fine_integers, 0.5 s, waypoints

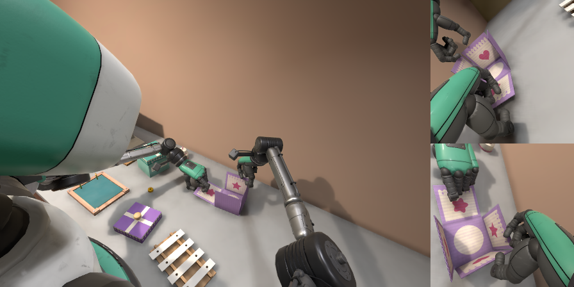R 605 -24 94, -12 -12 -98, 65 74 -17, 17, tips 17 25 106, 17 70 108, 6 44 74, -10 41 66, -21 39 60. L 540 135 7, 3 -28 -96, -11 95 -28, 17, tips 17 -25 106, 17 -69 108, 6 -43 74, -10 -40 66, -21 -39 60. Base. Camera 53 -205 628, 73 42 -54, 53 -85 6
60542,-2372,9391,-10870,-28630,2464,1713,1665,2478,10594,1674,7025,10813,629,4359,7424,-967,4061,6606,-2133,3921,5978,53999,13517,678,-1811,30945,-4501,1667,1684,-2460,10644,1690,-6945,10784,593,-4308,7424,-961,-4025,6560,-2148,-3908,5961,0,0,0

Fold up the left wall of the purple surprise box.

60320,-2340,8557,-10787,-28526,2761,1915,1669,2470,10595,1574,7366,11019,626,4360,7511,-988,4096,6627,-2056,3871,5927,54187,11844,1012,-2109,30839,-4910,1678,1692,-2437,10645,1703,-6928,10787,591,-4310,7435,-965,-4037,6537,-2116,-3921,5942,7,8,2
